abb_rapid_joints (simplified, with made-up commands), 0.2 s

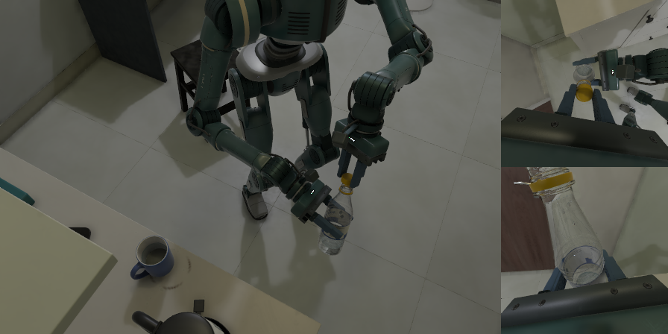R joints 10 25 -16 101 -141 26 -31, 586 -177 930, 89 41 -21, 46 -83 31, 56. L joints 79 -15 -57 59 -128 95 157, 534 -157 1067, 26 -22 -94, -96 -12 -24, 30. Torso joints 424. Camera 840 -540 1787, -49 23 -84, 44 90 -1
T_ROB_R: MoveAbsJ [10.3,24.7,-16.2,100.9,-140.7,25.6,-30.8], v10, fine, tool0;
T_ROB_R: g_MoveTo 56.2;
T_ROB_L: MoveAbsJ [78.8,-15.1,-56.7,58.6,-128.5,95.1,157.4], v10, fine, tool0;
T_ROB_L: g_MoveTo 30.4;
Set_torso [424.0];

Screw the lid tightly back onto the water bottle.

T_ROB_R: MoveAbsJ [10.3,24.7,-16.2,101.0,-140.8,25.7,-30.8], v10, fine, tool0;
T_ROB_R: g_MoveTo 50.9;
T_ROB_L: MoveAbsJ [78.6,-15.1,-56.7,58.7,-128.5,95.0,157.4], v10, fine, tool0;
T_ROB_L: g_MoveTo 0.2;
